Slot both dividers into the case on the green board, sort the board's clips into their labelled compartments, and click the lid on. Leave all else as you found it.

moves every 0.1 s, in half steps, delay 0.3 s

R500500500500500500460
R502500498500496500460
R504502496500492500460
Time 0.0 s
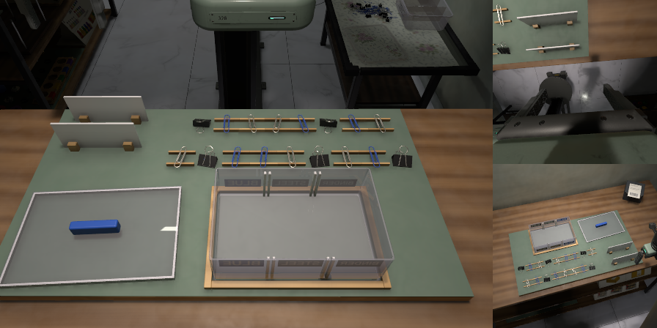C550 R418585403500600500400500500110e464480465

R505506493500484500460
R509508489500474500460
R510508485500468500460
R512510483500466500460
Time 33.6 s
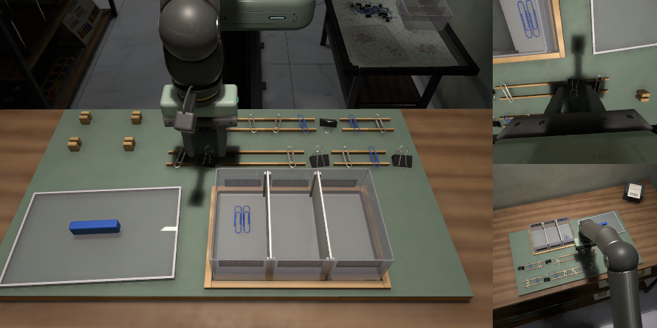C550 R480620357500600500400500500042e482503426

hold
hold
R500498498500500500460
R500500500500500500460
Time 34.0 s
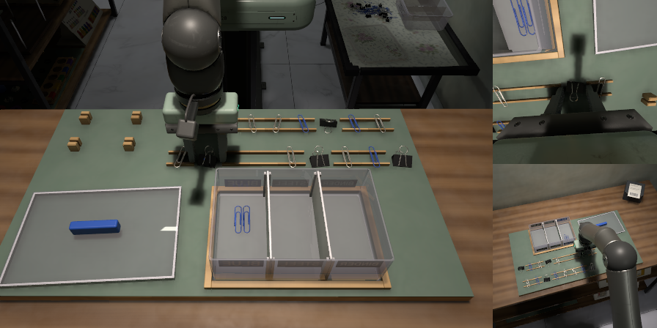C550 R480623357500600500400500500042e482504425

R500500500500500500466
hold
R502496500
R504482498
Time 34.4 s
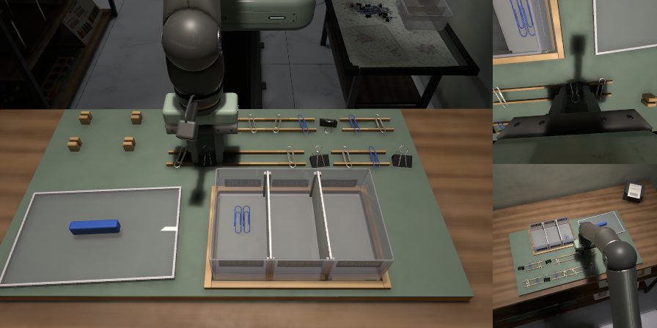C550 R480623357500600500400500500031e482504425

R512464495
R536448482
R563438471
R581440463
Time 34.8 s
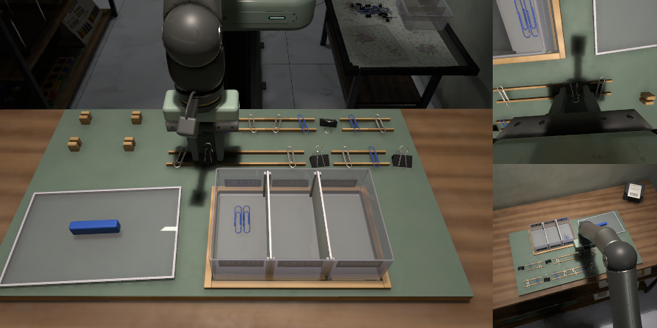C550 R481620356500600499400500500031e482503425

R586446459
R588450457
R590450458
R590454458500500500500
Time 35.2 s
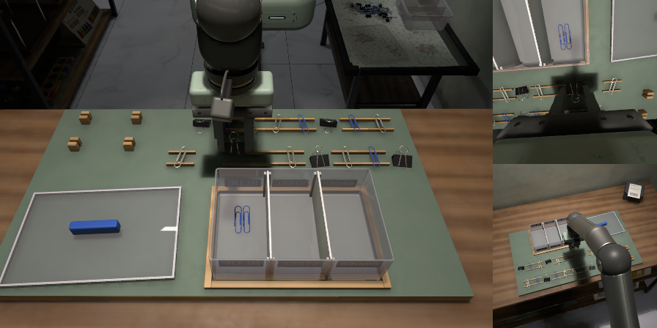C550 R495607349500600500400500500031e489501427

R592462456
R596478454
R594498456
R573540464
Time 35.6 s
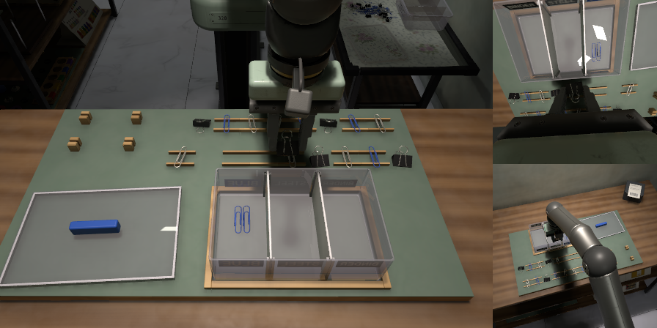C550 R515596340500600500400500500031e498506424

R546580477
R519602488
R506600497
R500580500
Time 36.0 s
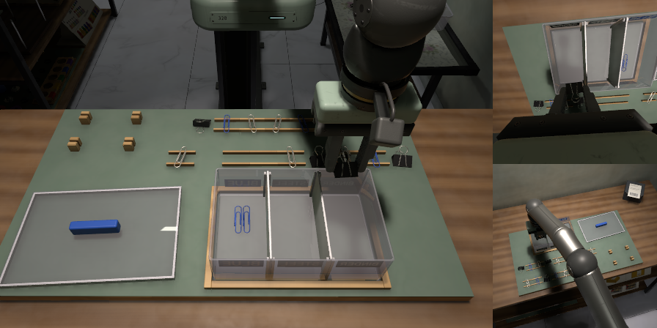C550 R533601331500600500400500500031e508519416

R500552500
R498526500
hold
hold
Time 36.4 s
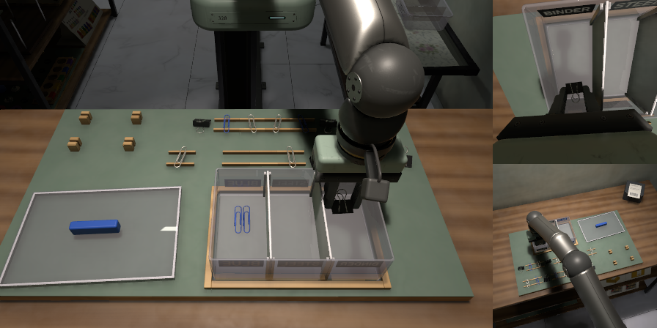C550 R534620330500600500400500500031e510529411

hold
R500500502500500500510
R500500500500500500506
R500496500
R500484500
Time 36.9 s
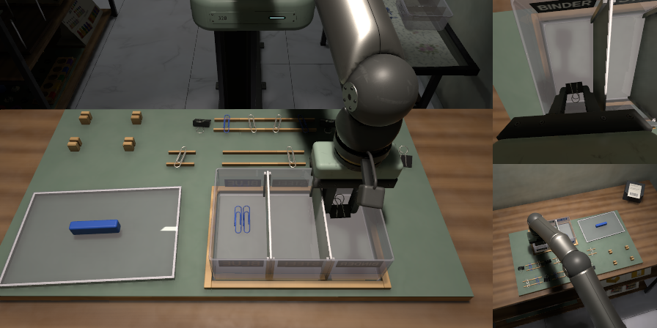C550 R534622330500600500400500500031e510530411

R500464500
R500434500
R501414506500500500504
R495420529
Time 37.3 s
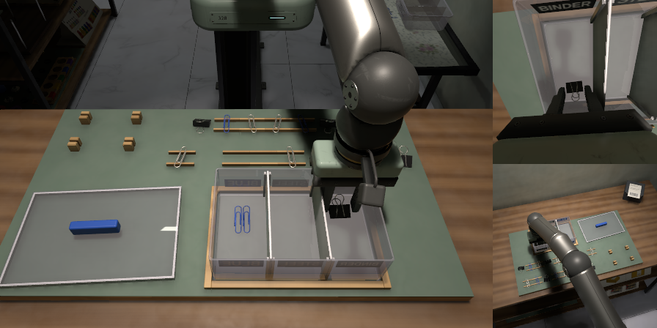C550 R534620330500600500400500500037e510530411

R490444555
R486488576
R485528586
R486552582
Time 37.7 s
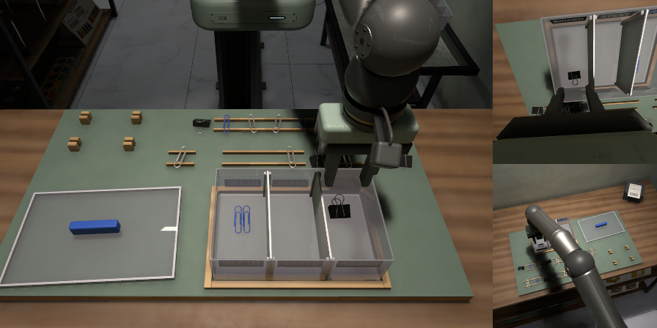C550 R534605333500600500400500500041e509520416

R487560572
R493554545
R496540521
R499522506
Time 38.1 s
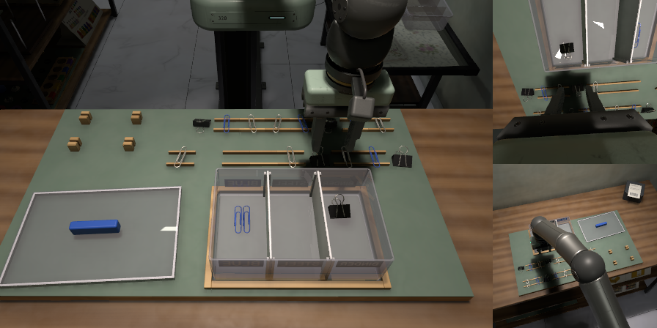C550 R531608350500600499400500500041e507505426

hold
R500500500
hold
R500502500
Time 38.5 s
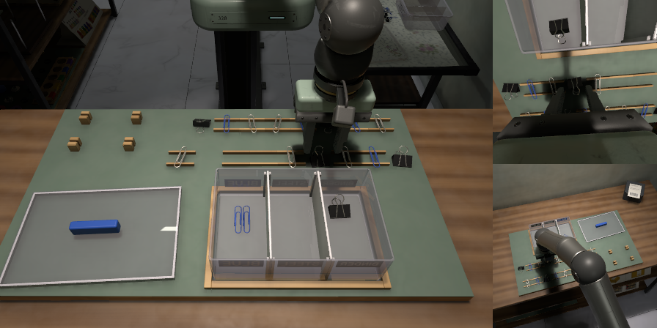C550 R530617357500600500400500500041e507505426

R498512500
R498524500502500500500
R498526500
R500522500
R500514500
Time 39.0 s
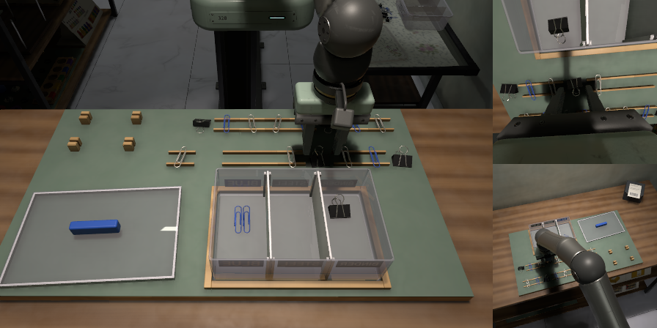C550 R530619357500600500400500500041e507505426

R500510500
hold
hold
R500498500500500500460
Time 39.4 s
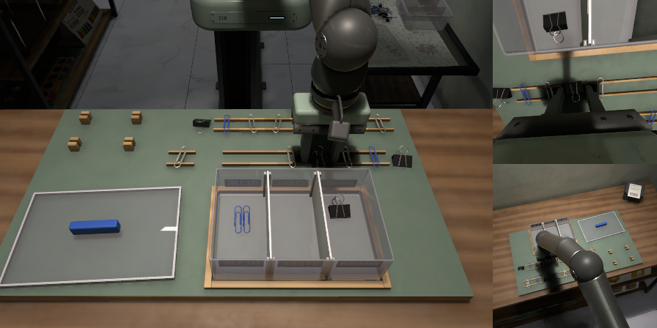C550 R530623357500600501400500500041e508508424

hold
R500500500
hold
R500498500
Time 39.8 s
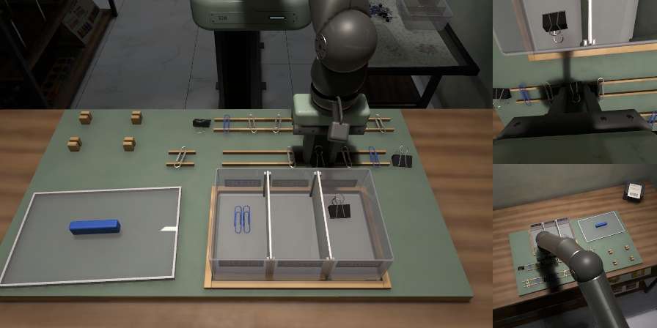C550 R530623357500600501400500500031e508508424

R500482498
R502462496
R502434484
R504416465
R508424441498500500500
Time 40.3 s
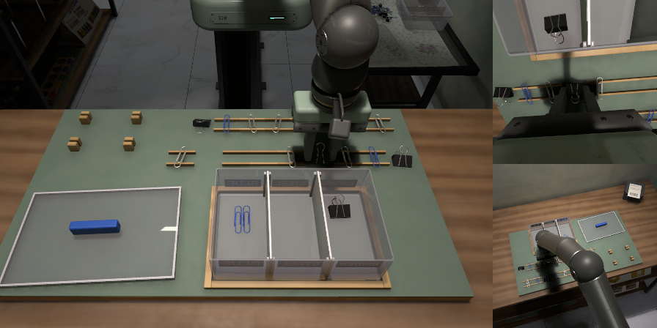C550 R530621356500600501400500500031e507507424

R512442418
R514464402496500500500
R515486394492500501500
R515514398492500499500
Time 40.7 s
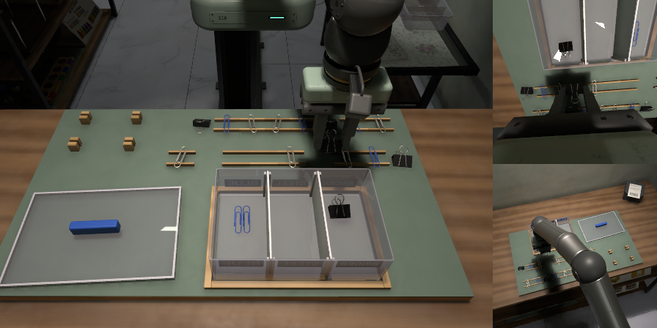C550 R531604347500600500400500500031e507505426

R513542410492500499500
R506574441
R503592474496500500500
R501578492
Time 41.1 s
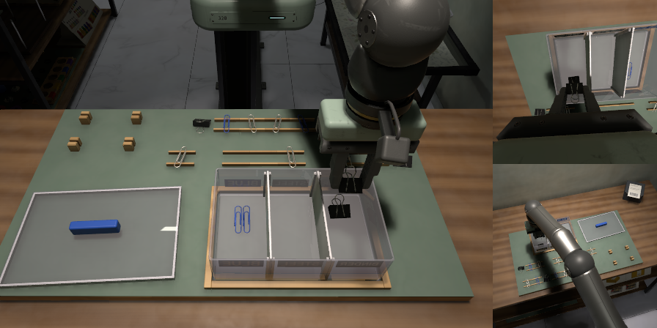C550 R533603325500600496400500500031e509523414

R502554500
R500526502
R500508500
hold
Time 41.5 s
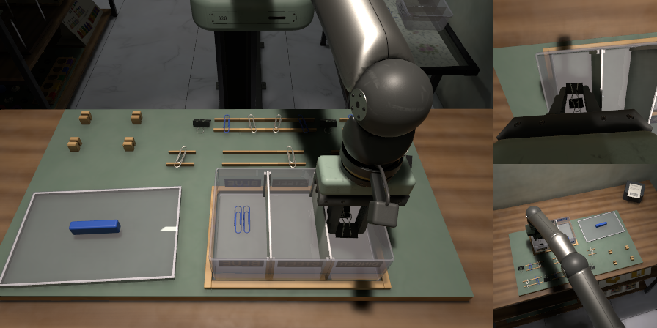C550 R534620319500600494400500500031e511539408

hold
R500500500500500500510
R500500500500500500506
hold
hold
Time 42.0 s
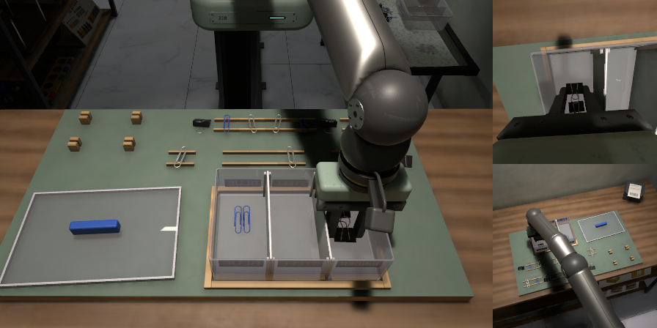C550 R534622319500600493400500500031e511541407

R500498500
R500486500
R500468502
R501444506
R504428516500500500485
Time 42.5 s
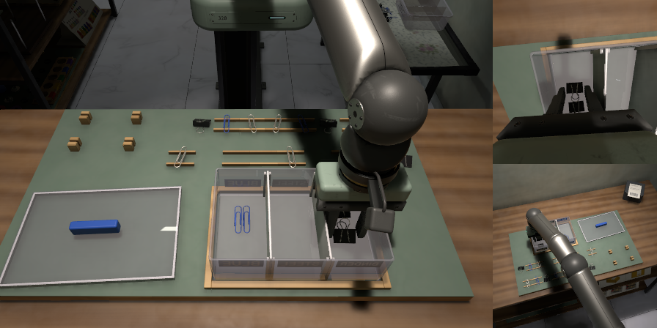C550 R534622319500600493400500500037e511541407

R509432543
R513454571
R517478587
R518496593502500500500
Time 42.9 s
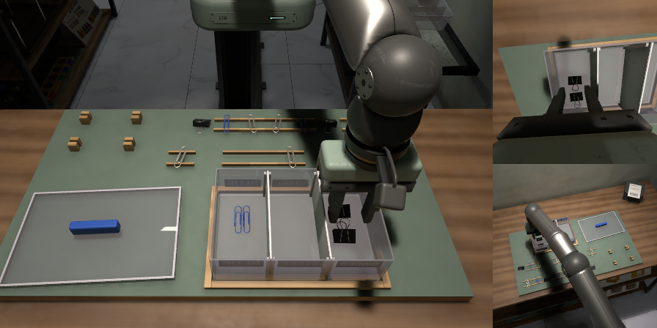C550 R534610320500600493400500500032e511533410

R518508595504500500500
R516518591508500501500
R514538577510500501500
R512554559510500501500
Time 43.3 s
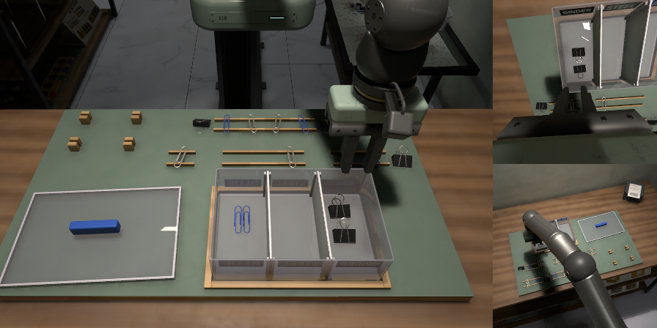C550 R538604338500600493400500500022e511512422

R506552534
R503538512
R500518500
R500506500
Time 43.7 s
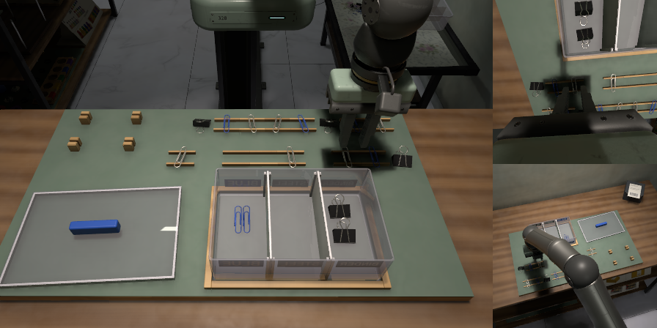C550 R542612355500600499400500500022e513506427

hold
hold
R500510500
R500522500502500498500
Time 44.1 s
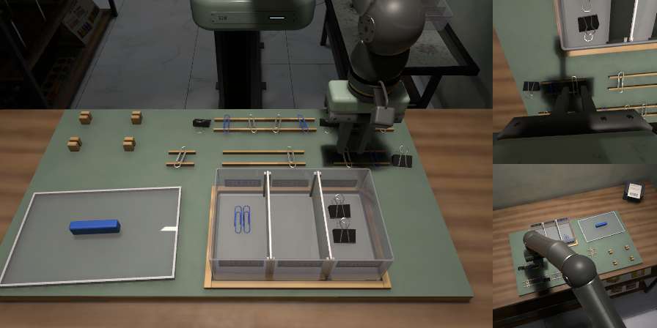C550 R542617357500600500400500500022e514508426

R500524500
R500520498
R500514500
R500508500
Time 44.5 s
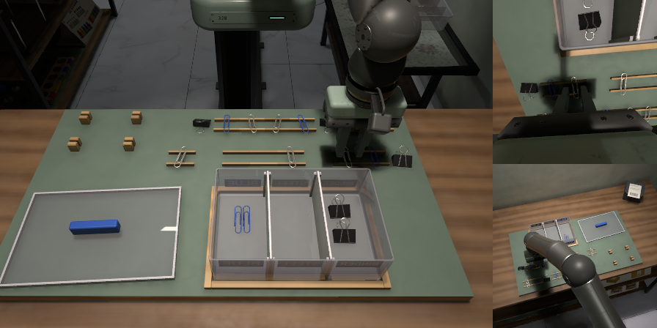C550 R542620357500600501400500500022e514509425

hold
R500500500500500500478
hold
hold
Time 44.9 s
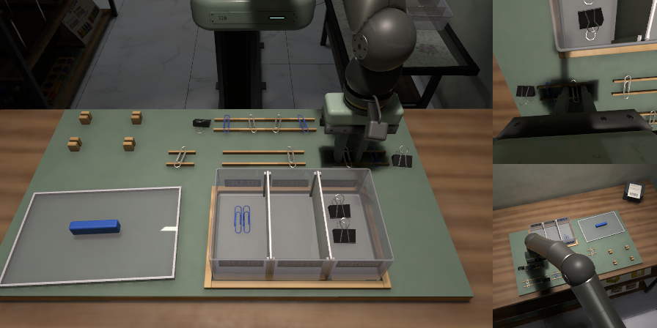C550 R542623357500600501400500500022e514511424

hold
R500496500
R500482498
R495462494
R482438478
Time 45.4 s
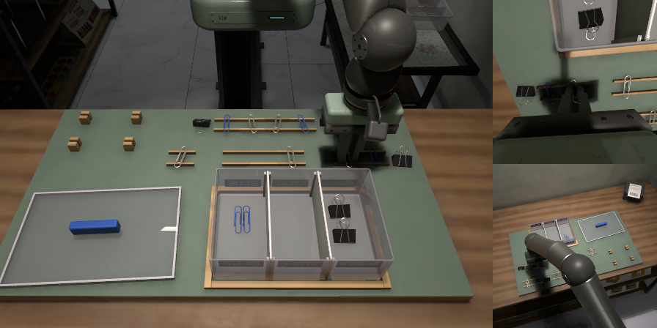C550 R542623357500600501400500500010e514511424

R467424457
R451434439500500500500
R442448426
R437464418
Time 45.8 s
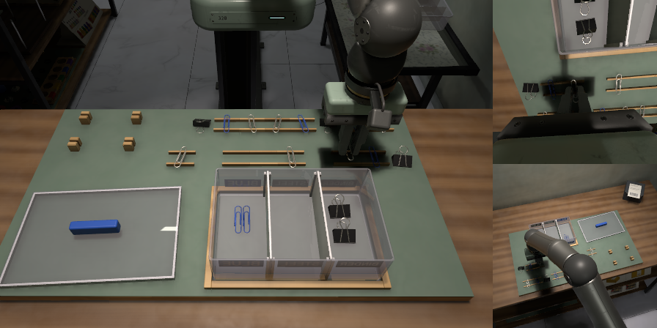C550 R540614354500600500400500500010e512508425

R435478416
R440506424
R447536433
R470572459
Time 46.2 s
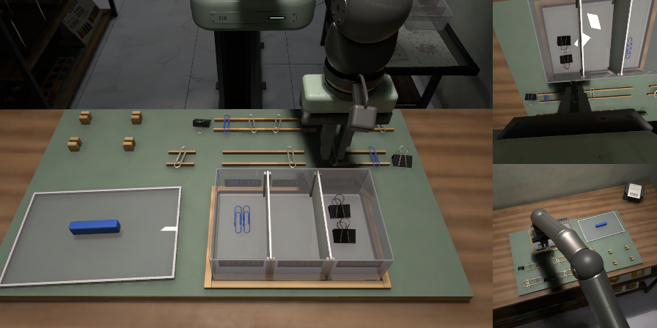C550 R528602339501600501400501500010e505512420

R491594487
R500580500
R500554500
R500524500
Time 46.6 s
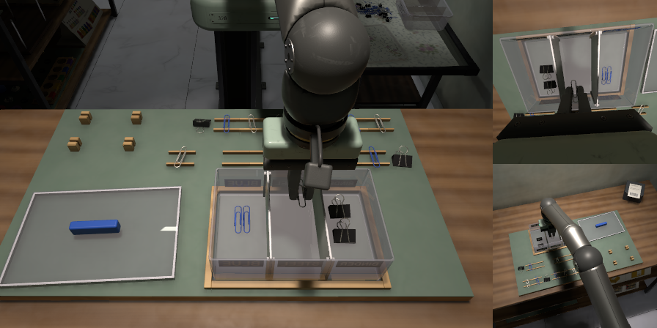C550 R516610326501600501400501500010e501526411

hold
hold
R500500500500500500510
R500502500500500500508
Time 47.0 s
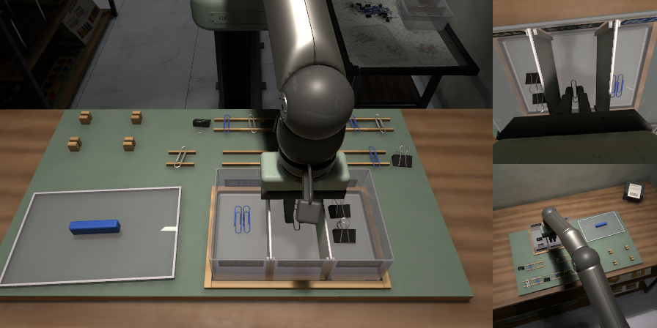C550 R516622325500600501400500500010e501532409

hold
hold
R502496500
R502482500
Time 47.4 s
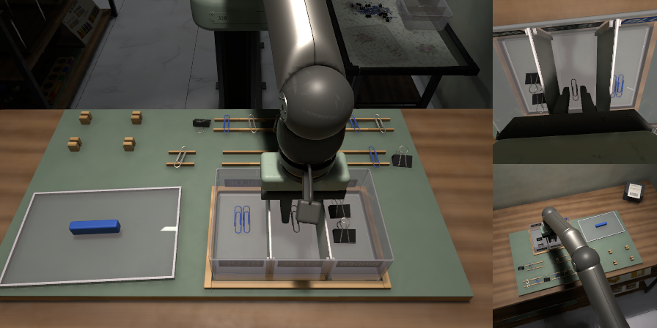C550 R516622326500600500400500500019e501531409

R500462500
R499434506
R500416516500500500503
R501426546
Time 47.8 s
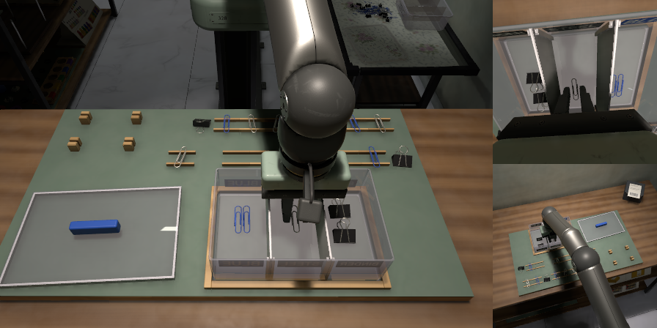C550 R517621325500600500400500500018e501531409

R500454576
R500486595
R500514597
R499542587
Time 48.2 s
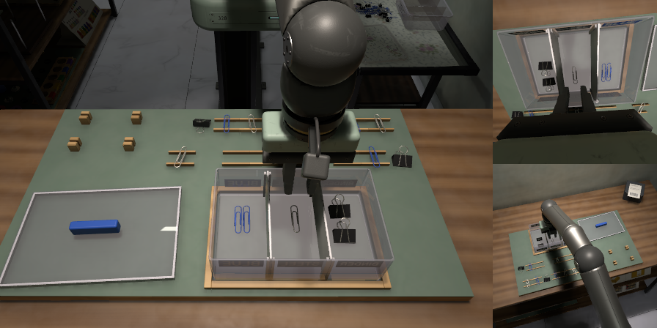C550 R517605330501600500400501500021e501518415

R500560572
R501558544
R500540518
R499522506
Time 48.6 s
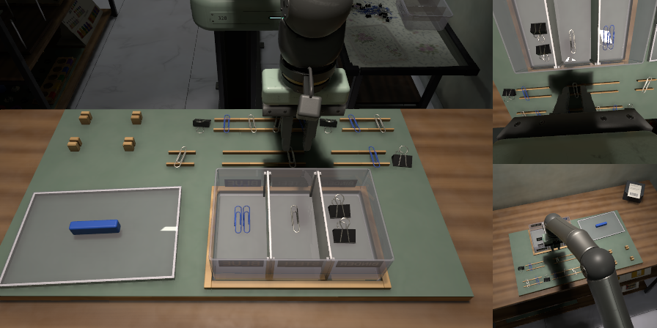C550 R517608351501600500400501500021e500503427

hold
hold
hold
R502512498
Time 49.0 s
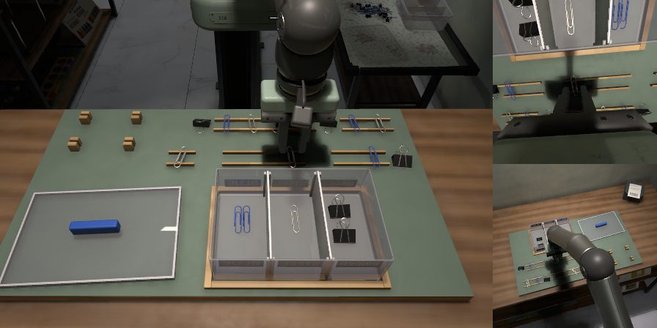C550 R517617357500600500400500500021e501503427

R502524498500500502500
R502526500
R502520500
R500512500
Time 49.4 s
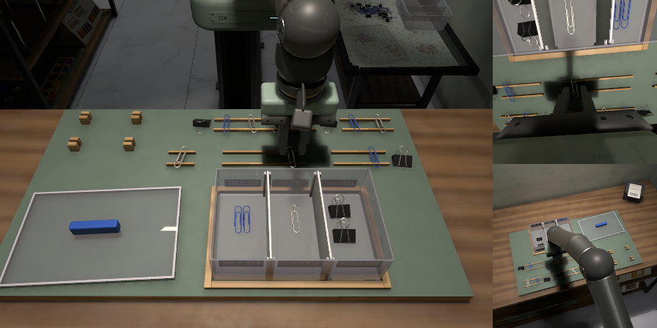C550 R517619357500600500400500500021e501504426

R500508500
hold
hold
R500498500500500500479
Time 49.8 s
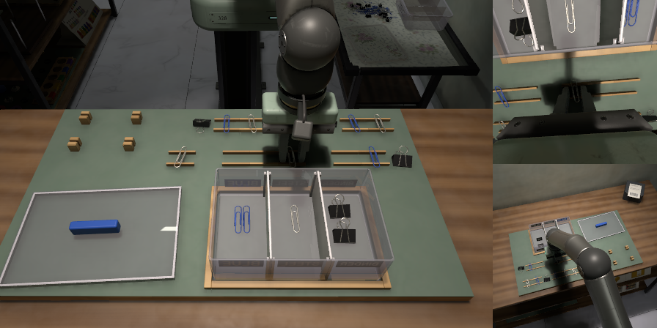C550 R517623357500600500400500500021e502506424

hold
hold
hold
R500498498
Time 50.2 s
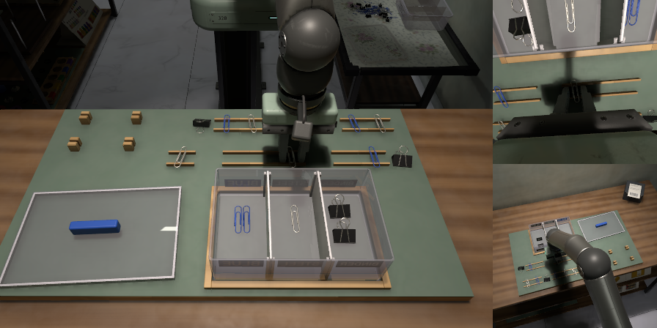C550 R517623357500600500400500500011e502506424

R498486498
R498468498e487484511
R499440488
R497424472
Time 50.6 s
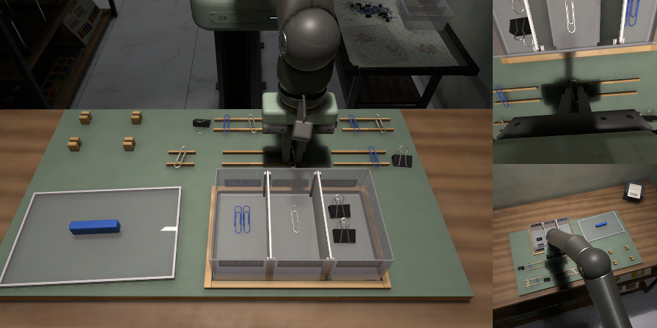C550 R517622357500600501400500500010e502506424

R495430448
R492448424
R490470409
R490488405
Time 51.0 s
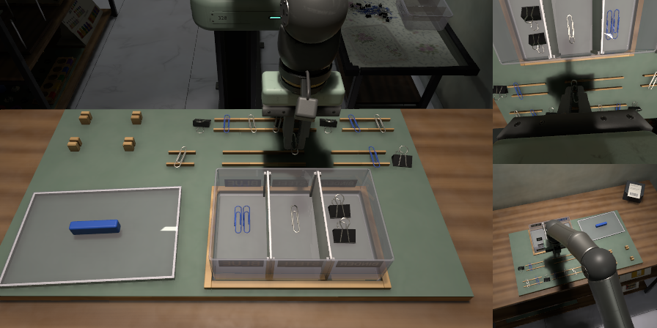C550 R517609352500600500400500500010e500502427

R489516415
R491544431
R496570460
R499584488
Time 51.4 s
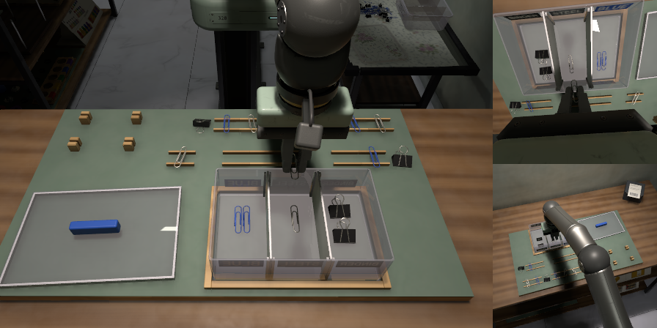C550 R514603332500600501400500500010e499513418

R500570500
R502546500
R502520500
hold
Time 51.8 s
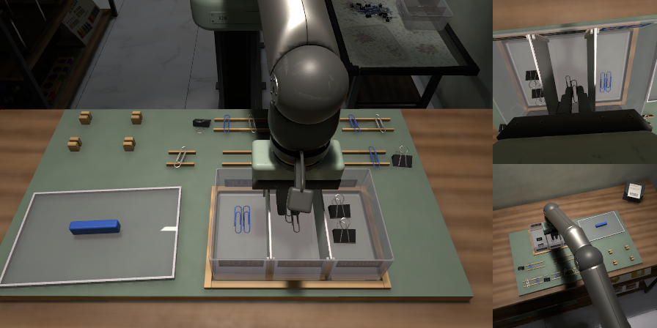C550 R513618326500600501400500500010e499528410

hold
R500500500500502500510
R500500500500502500508
hold
hold
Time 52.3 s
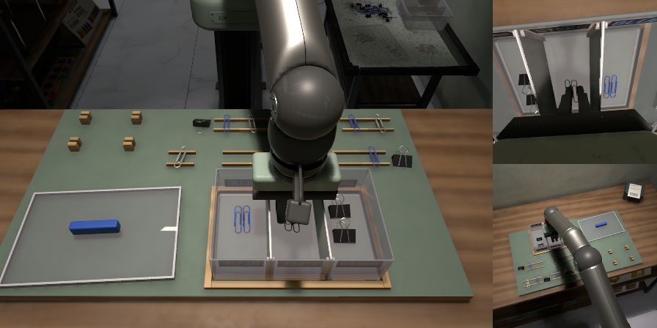C550 R513622325500600500400500500010e500531408

R500498500
R500486500
R500468500
R502440502
R509420507
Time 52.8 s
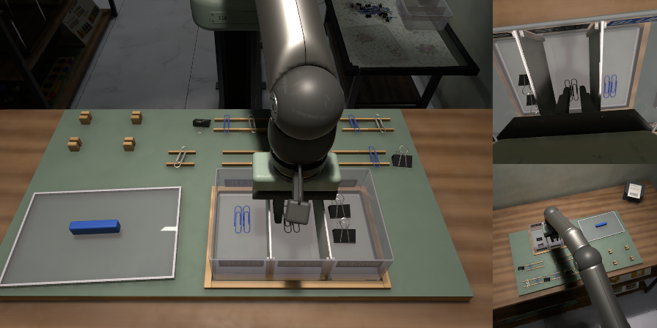C550 R513622325500600500400500501018e500531408

R529426523
R550446539500500500503
R566472551
R573496559
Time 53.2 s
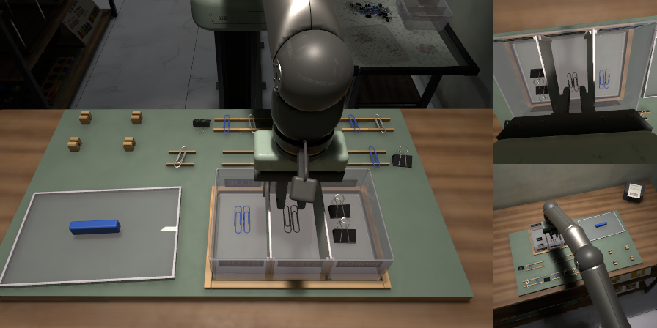C550 R514610326500600500400500501018e500525411

R575512561
R575518561
R573524559
R572530557
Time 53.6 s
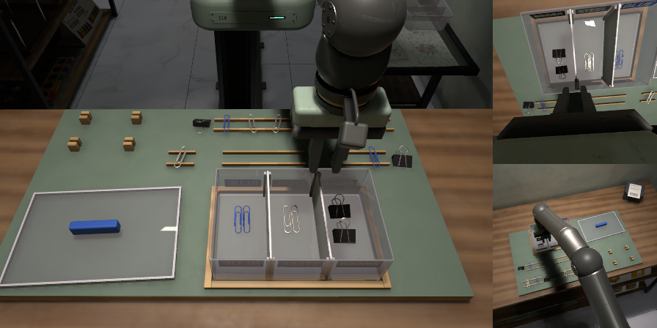C550 R528603336500600500400500501021e506514419

R568538555
R562540550500498500500
R540538532
R520532514
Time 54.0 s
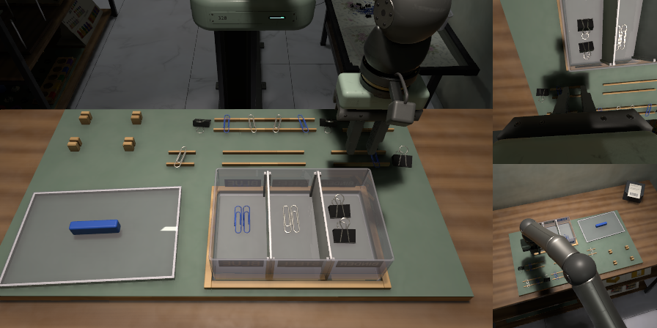C550 R544608349500600500400500501021e514510424

R507518505
R502504502
hold
hold
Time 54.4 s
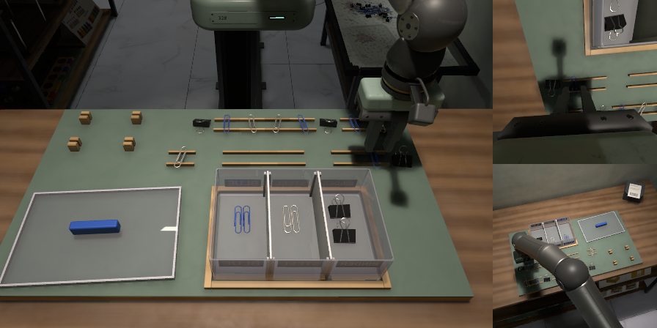C550 R554617356499600500400499500021e519511426

R500512500500500498500
R498522500
R498524500
R500520500
